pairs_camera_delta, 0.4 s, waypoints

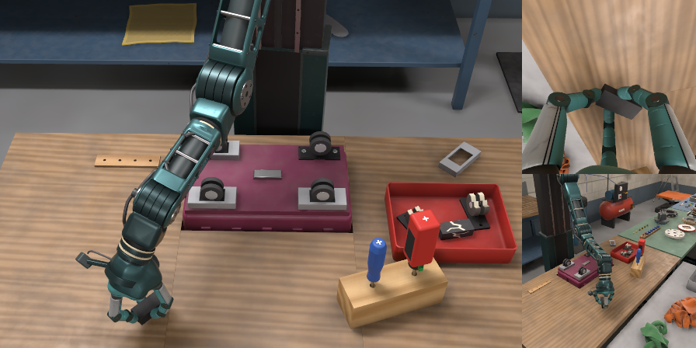R -217 248 1219, 1 70 72, 70 -52 49, 28, tips 0 -21 151, 21 12 152, -19 11 152. Base. Camera 1096, -1 -70 -72

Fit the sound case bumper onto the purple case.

position x=+129 y=-87 z=-3 rotation rx=+0.6 ry=+18.2 rz=+19.2 grip=-14 thumb thumb_x=+0 thumb_y=+26 thumb_z=-15 index index_x=-37 index_y=-20 index_z=-28 middle middle_x=+37 middle_y=-20 middle_z=-28 | base forward=+0 left=+0 turn_left=+0.0
